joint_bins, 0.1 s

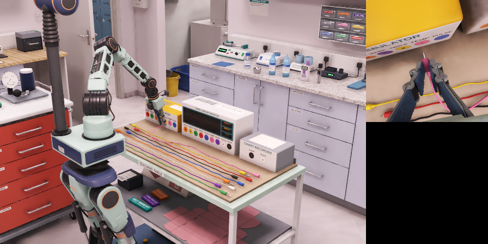R joints -49 55 -33 93 44 24 -6, 608 236 73, 34 1 -94, 0 -100 -1, 12. Torso joints 433. Base. Camera -983 -1633 1036, 64 68 -36, 73 -69 0

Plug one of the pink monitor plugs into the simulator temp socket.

129 129 128 127 128 129 128 1 128 128 128 128
